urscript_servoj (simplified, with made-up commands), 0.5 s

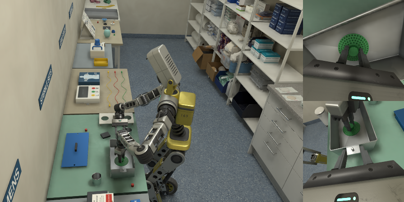R joints 43 11 -60 94 -102 69 -46, 349 136 81, -23 73 -64, 95 30 0, 40. L joints 55 76 -82 129 -113 76 -139, 298 290 23, 0 0 -100, 24 97 0, 29. Torso joints 406. Base. Camera -12 1587 1348, 10 -84 -54, -98 -16 8
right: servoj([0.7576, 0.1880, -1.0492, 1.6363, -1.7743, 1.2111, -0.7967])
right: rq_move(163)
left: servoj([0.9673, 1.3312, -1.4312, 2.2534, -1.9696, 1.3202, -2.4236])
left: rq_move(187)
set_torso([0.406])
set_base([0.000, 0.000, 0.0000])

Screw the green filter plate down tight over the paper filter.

right: servoj([0.7584, 0.1869, -1.0491, 1.6342, -1.7740, 1.2111, -0.7974])
right: rq_move(181)
left: servoj([0.9700, 1.3328, -1.4352, 2.2534, -1.9699, 1.3162, -2.6188])
left: rq_move(206)
